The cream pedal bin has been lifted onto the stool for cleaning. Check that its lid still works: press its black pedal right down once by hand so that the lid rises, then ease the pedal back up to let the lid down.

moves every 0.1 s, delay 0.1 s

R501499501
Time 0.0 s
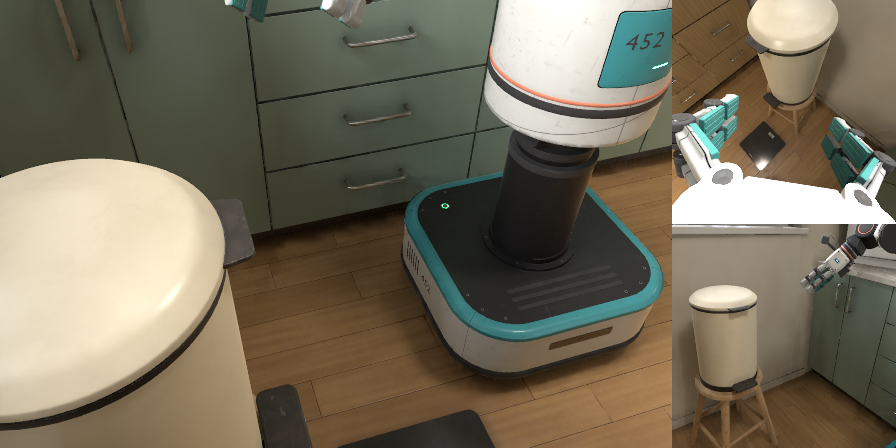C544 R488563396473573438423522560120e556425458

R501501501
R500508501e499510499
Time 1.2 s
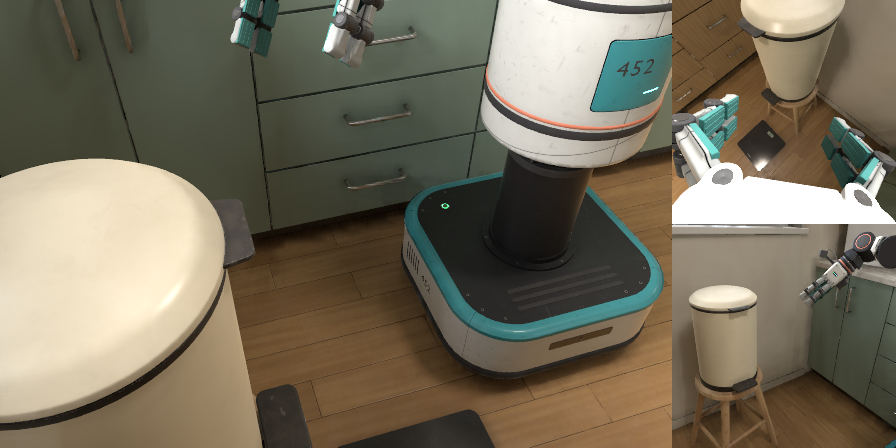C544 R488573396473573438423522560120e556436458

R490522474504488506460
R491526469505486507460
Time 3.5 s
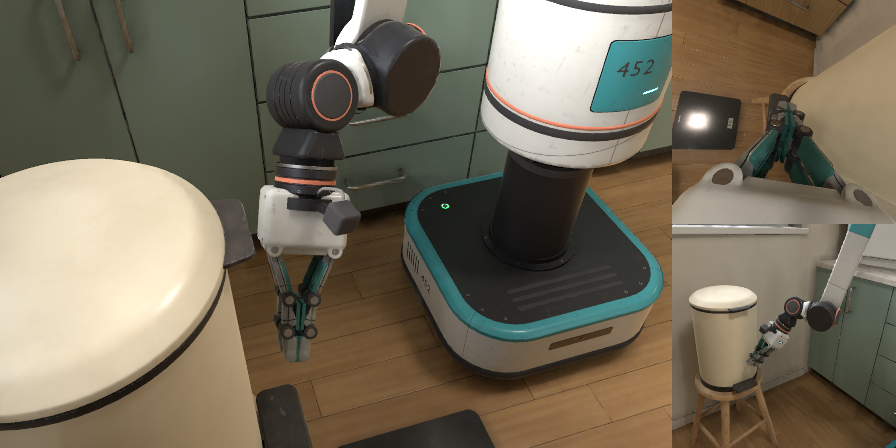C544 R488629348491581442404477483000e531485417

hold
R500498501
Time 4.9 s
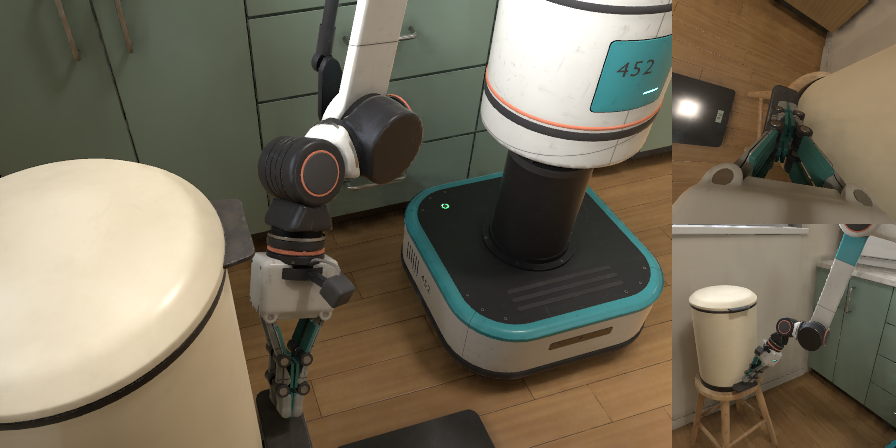C544 R485650343491582443408471472000e527504412

R500509500
R500511500
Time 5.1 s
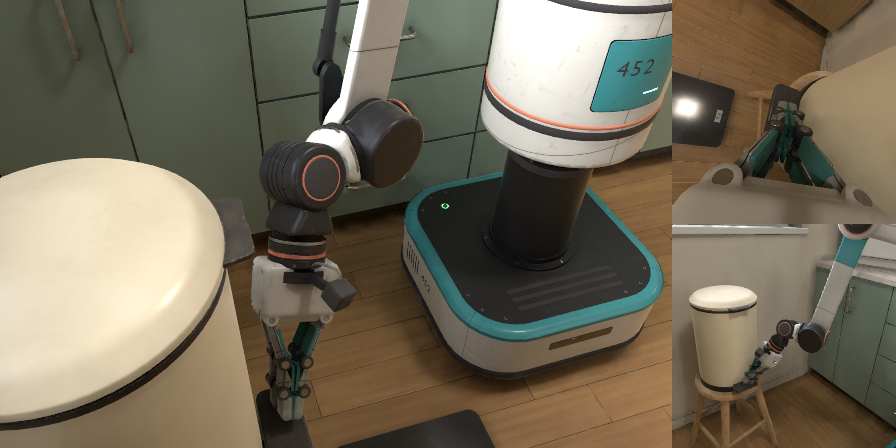C544 R485651343491582443409470472000e527506412

R500512500
R500512500
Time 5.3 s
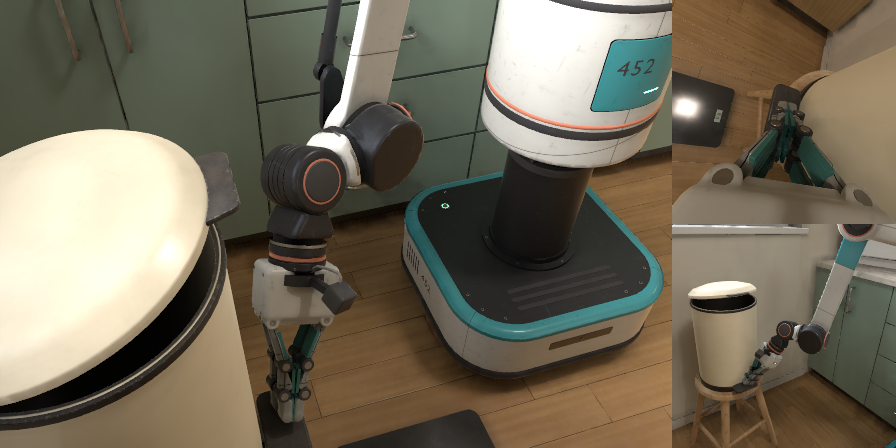C544 R485652343491582443409470472000e527507411

R500512500
R500511500
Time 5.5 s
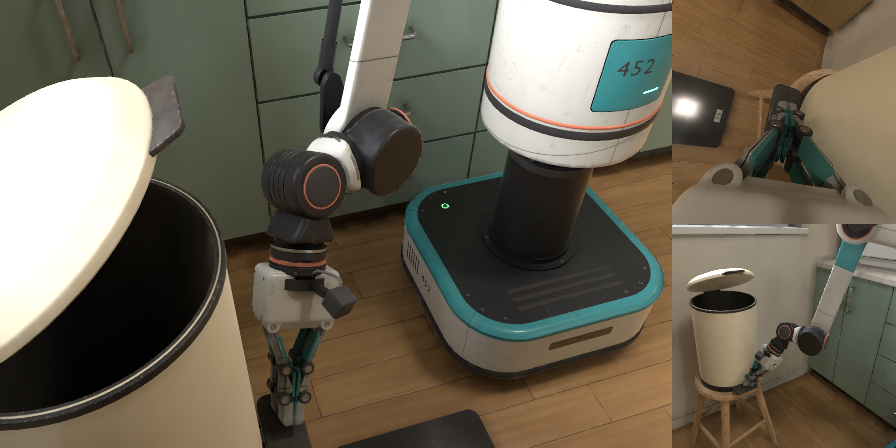C544 R485654343491582443409470472000e527509411

R500510500
R500508501
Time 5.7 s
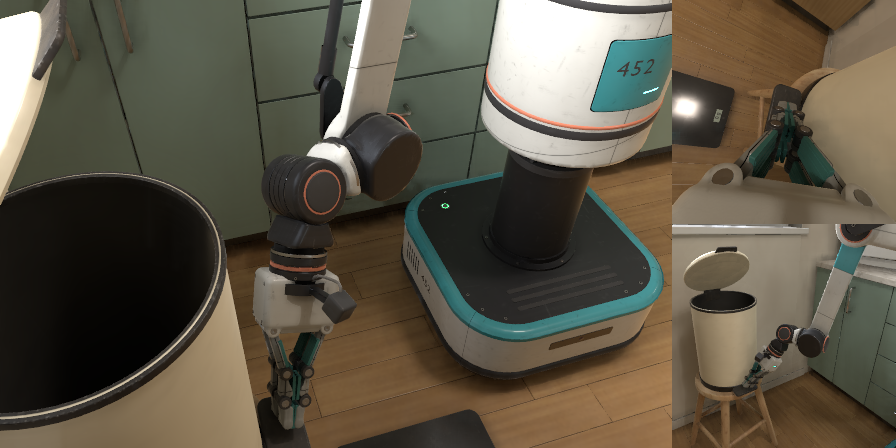C544 R485656343491582443409470472000e527511411

R501507501
R501506501
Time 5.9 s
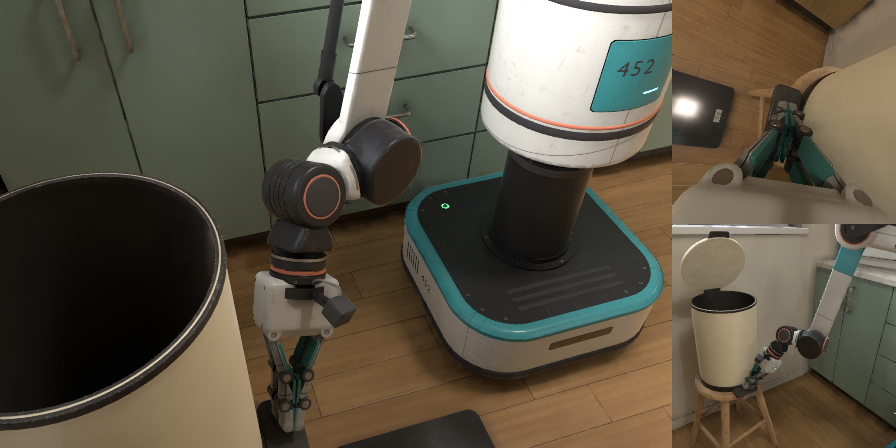C544 R485657343491582443409470472000e526512411

R501505501
hold
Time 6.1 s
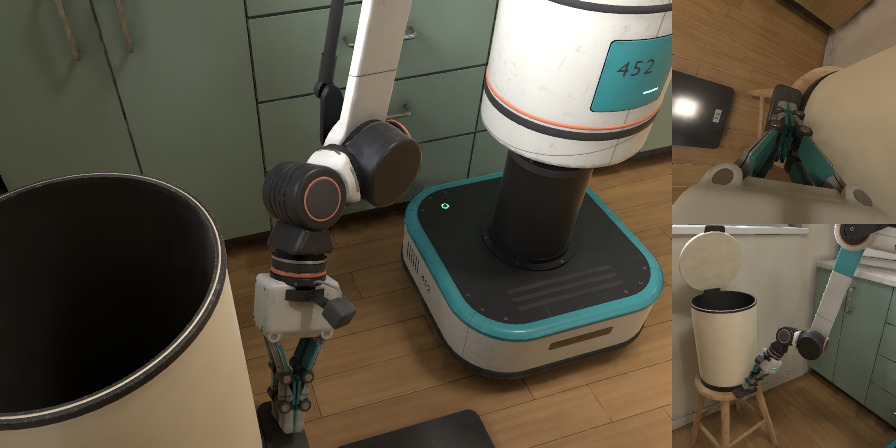C544 R485658343491582443409470472000e526512411

hold
R501502501
R501499501
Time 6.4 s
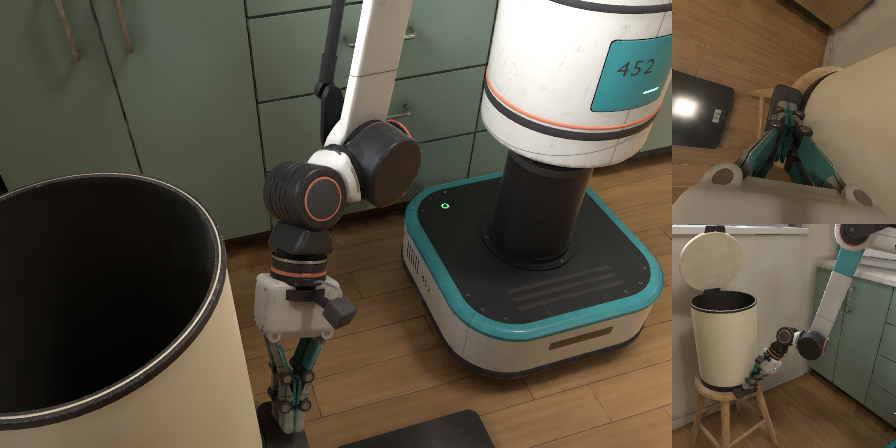C544 R485658343491582443409470472000e526513411

R501496501
R501493501
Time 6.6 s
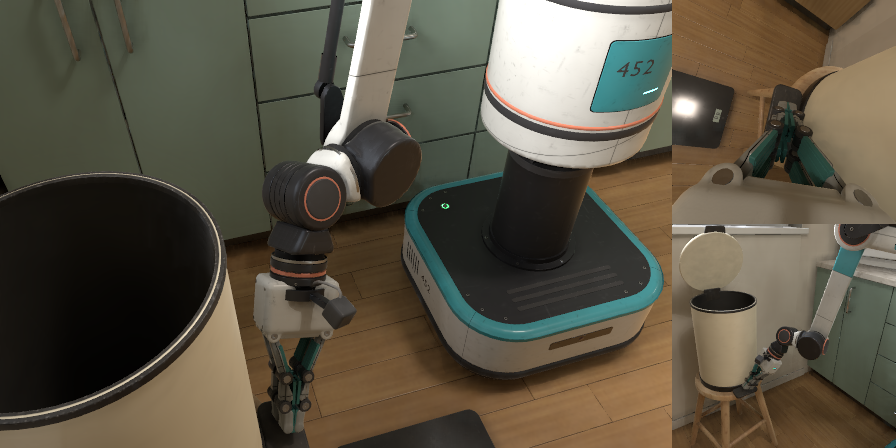C544 R485658343491582443409470472000e526512411

R500492500
R500492500
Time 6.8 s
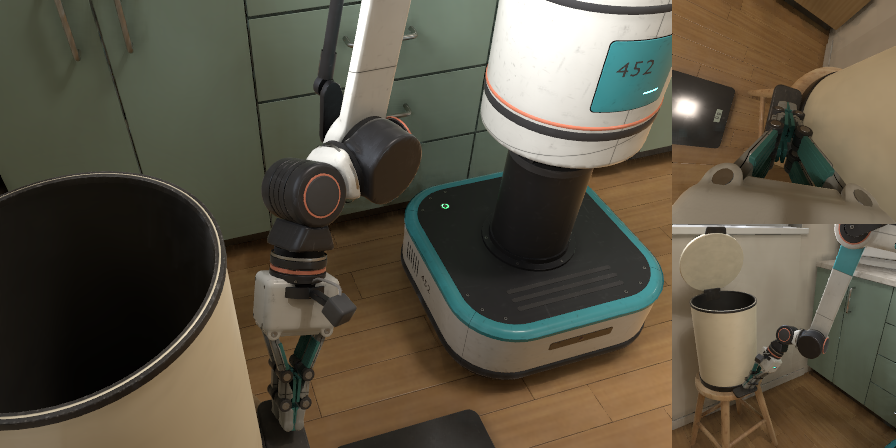C544 R485656343491582443409471472000e527511411

R500492501
R501492501
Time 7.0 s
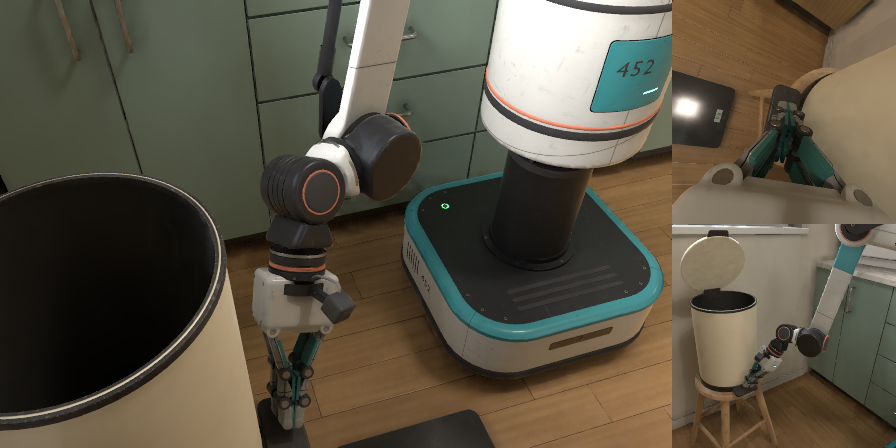C544 R485655343491582443409471472000e527510411

R501493501
R500494500
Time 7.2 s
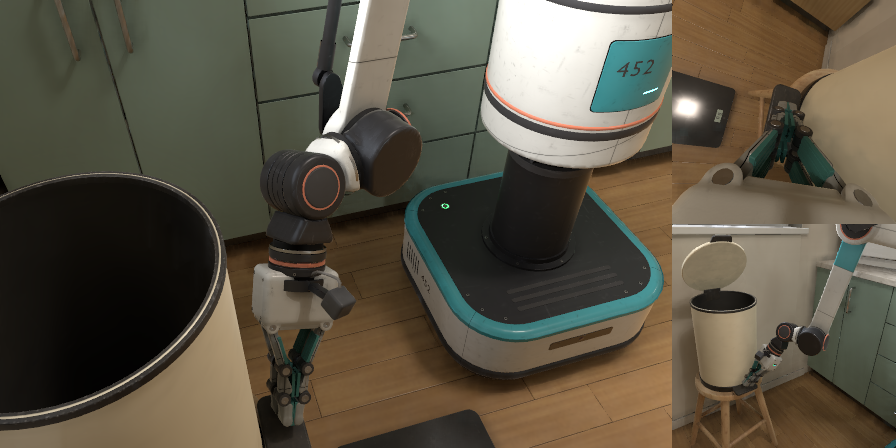C544 R485653343491582443409471472000e527508411

R500495500
R500495501
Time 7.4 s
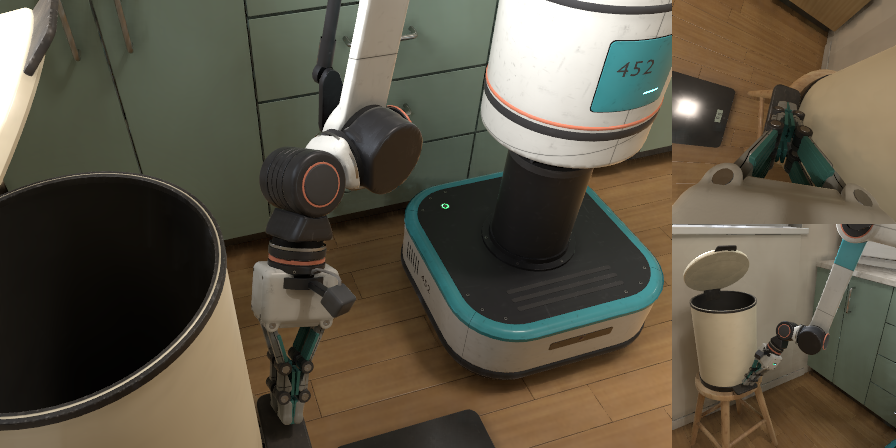C544 R485653343491582443409471472000e527507411

R501495501
R501495501
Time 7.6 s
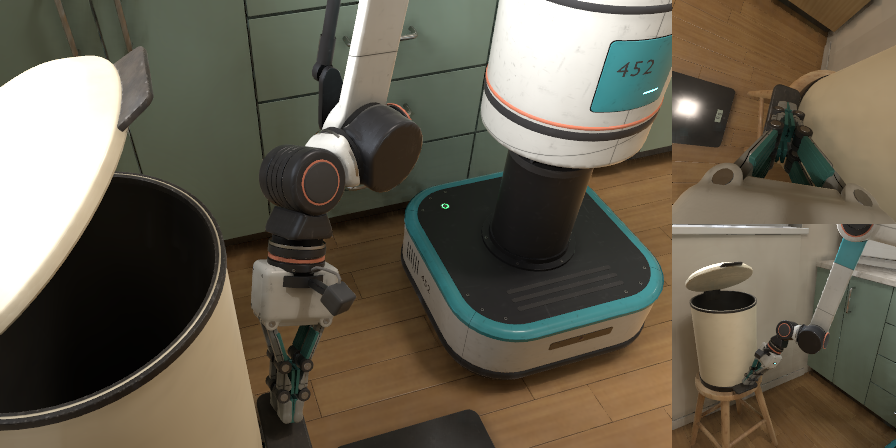C544 R485652343491582443409471472000e527507412

R500493500
R501490500
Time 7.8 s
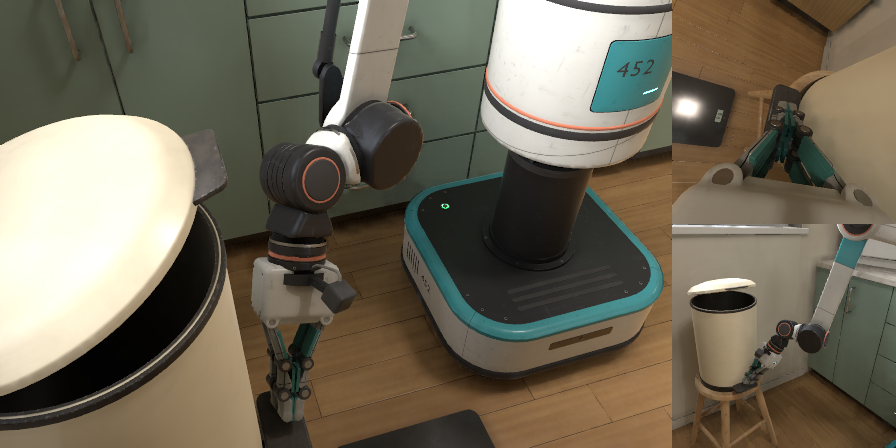C544 R485651343491582443409471472000e527506412

R506488496500499500500
R513487490499498501500
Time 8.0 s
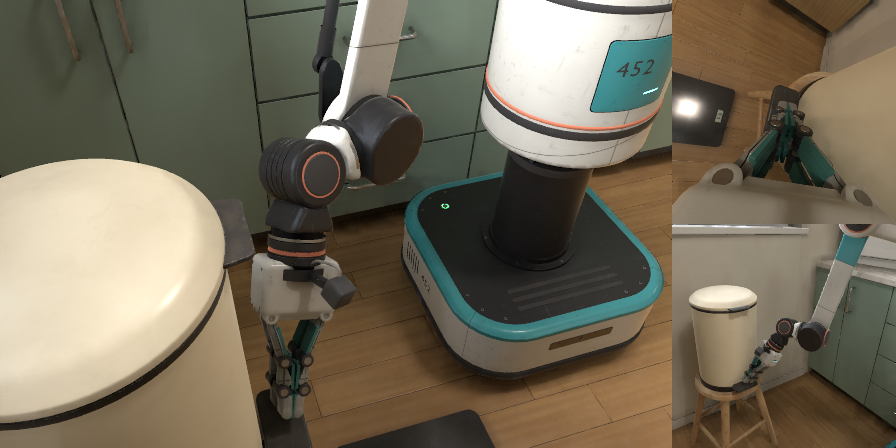C544 R485649343491582443409471472000e527504412

R520483484499497501500
R526479481498496502500
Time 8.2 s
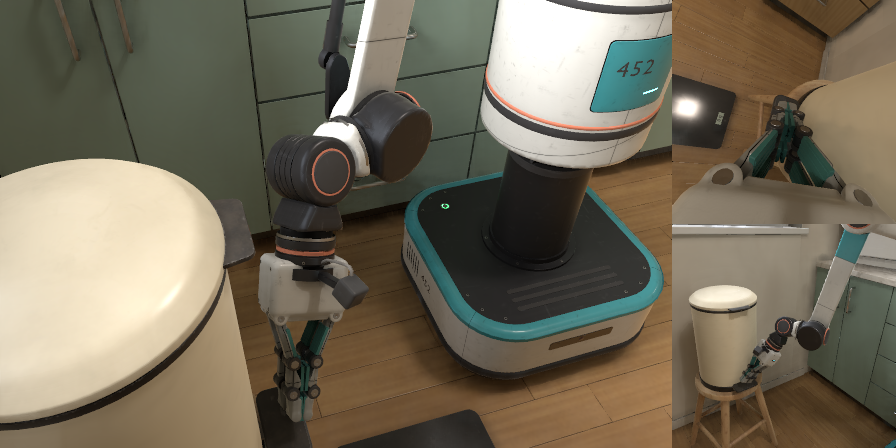C544 R489646340492582443409470470000e529502411

R530477480498495502500
R528478483498495501500
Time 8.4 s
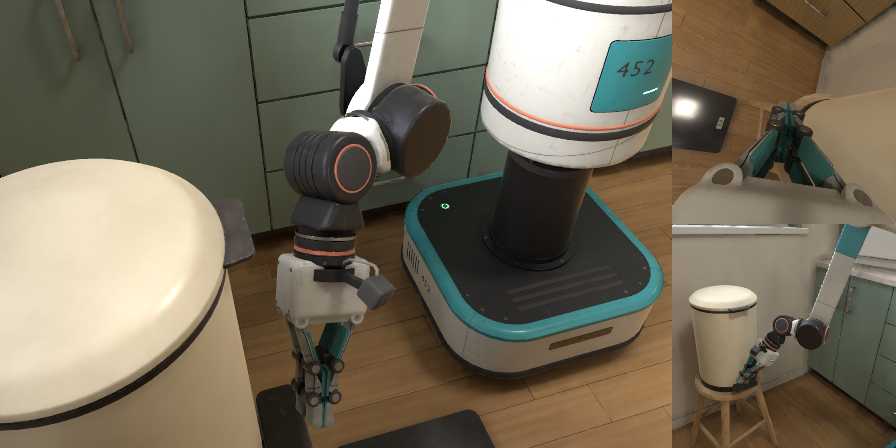C544 R495641335493581442411468467000e533498408

R517486490498497501500
hold
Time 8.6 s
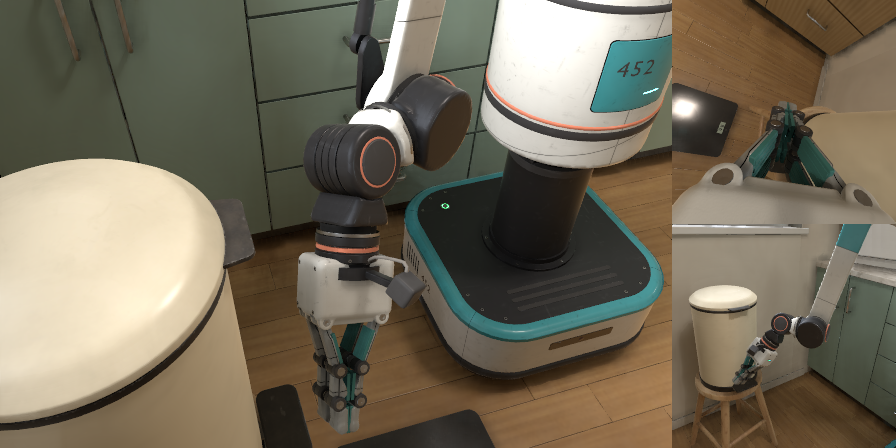C544 R501637332494580440412467465000e537494406

hold
hold
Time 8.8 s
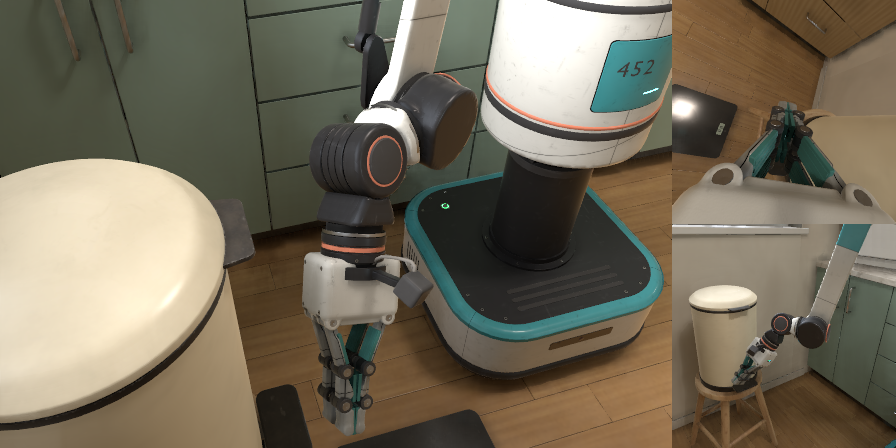C544 R501637332494580440413467465000e538493406

R511491495499498500540
R523483488499497501540
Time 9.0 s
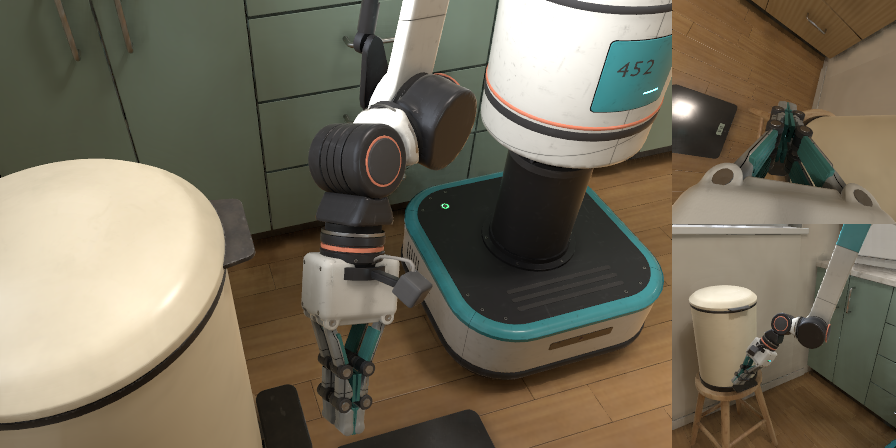C544 R501637331494580440413467465000e538493406

R527480486499496502540
R526481488498496501540
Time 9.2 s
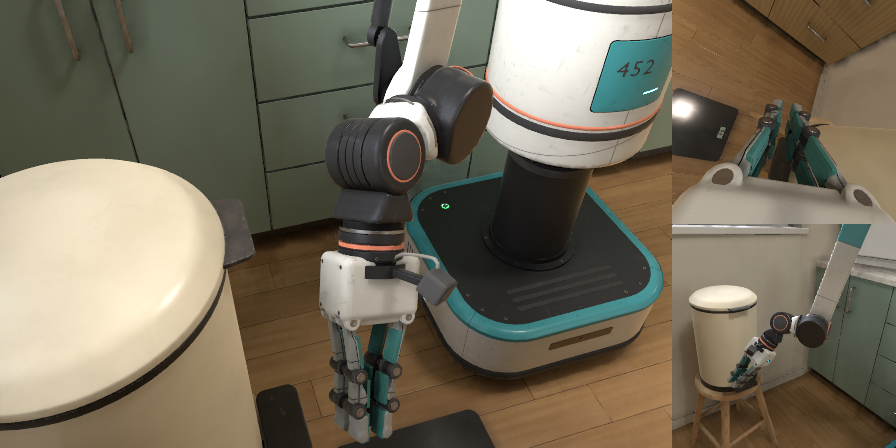C544 R508633328495579439414466462025e541490405

R522484490498497501540
R517488493498498501540
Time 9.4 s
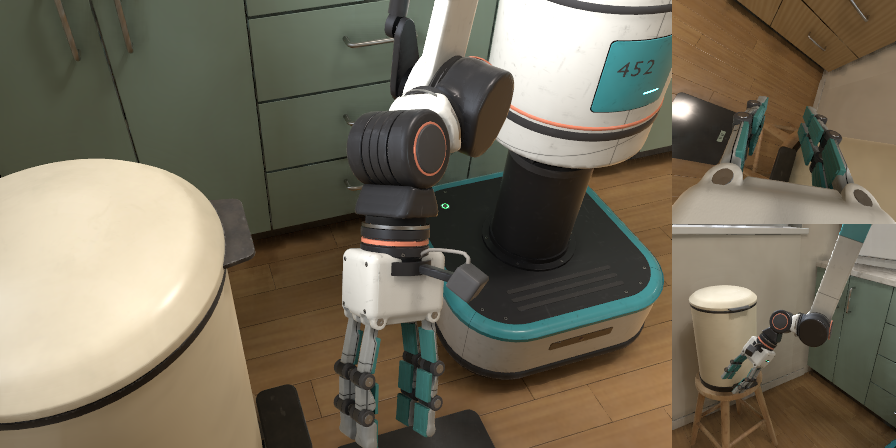C544 R513629325496578438415465460057e544487404

R510493497499498500540
R503496500500499500532
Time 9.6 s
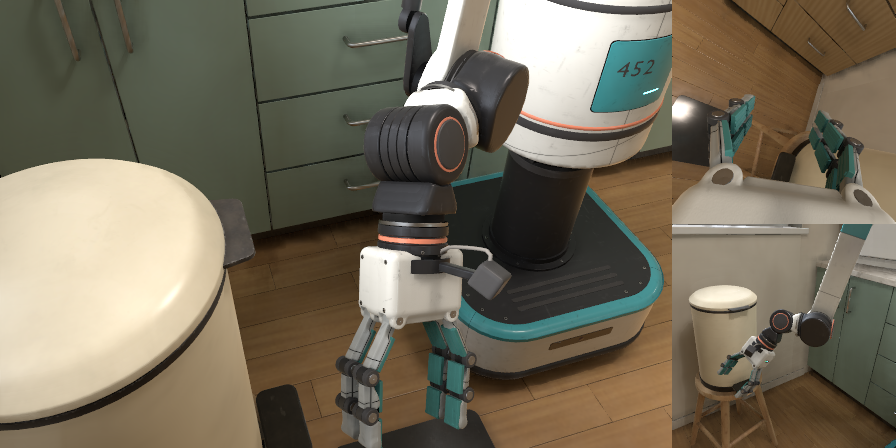C544 R516627324496578437416463460100e547485403

hold
hold
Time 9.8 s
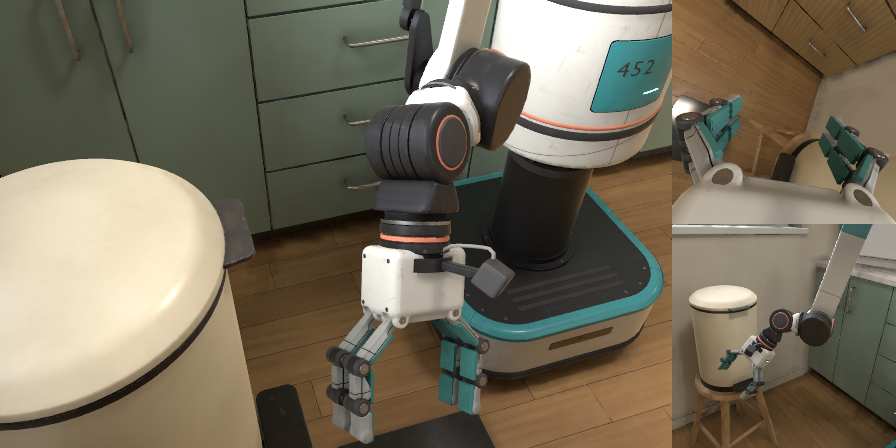C544 R516627324497578438416464459120e547484403

hold
hold
